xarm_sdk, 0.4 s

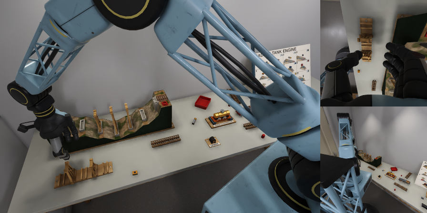R 668 471 165, -1 -1 -100, 95 -33 -1, 63, tips 0 -44 176, 30 42 178, 0 42 178, -30 42 178. Camera 81 401 731, 64 -42 -65, -57 -82 -4
arm.set_servo_cartesian([668.1, 470.6, 164.7, -179.6, 0.5, 71.0])
arm.set_gripper_position(349)
arm.move_thumb(0.0, -44.2, 176.1)
arm.move_index(30.3, 41.5, 178.1)
arm.move_middle(0.0, 41.6, 178.3)
arm.move_ring(-30.3, 41.5, 178.1)

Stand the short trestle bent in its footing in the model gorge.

arm.set_servo_cartesian([640.4, 505.5, 111.2, -179.5, 0.3, 71.1])
arm.set_gripper_position(347)
arm.move_thumb(0.0, -43.8, 176.1)
arm.move_index(30.3, 42.3, 178.1)
arm.move_middle(0.0, 41.7, 178.5)
arm.move_ring(-30.3, 42.3, 178.1)
